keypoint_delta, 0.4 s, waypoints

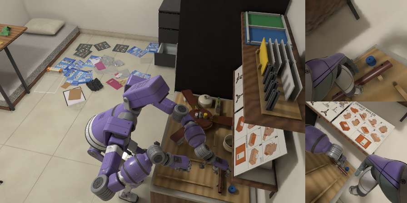R 144 1120 629, 21 98 1, 98 -21 3, 20, tips 15 22 124, 15 71 125, 6 43 74, -10 40 66. L 397 1339 719, 17 98 -4, -96 18 23, 38, tips 15 -20 124, 24 -73 125, 6 -74 125, -10 -40 66. Base. Camera 2181, -1 71 71, 100 1 0

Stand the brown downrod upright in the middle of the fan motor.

R500500500504499500495501500t500500500i500500500m500500500r500500500 L501518500496501500504499498t500500500i500500500m500500500r500501500 B500500500
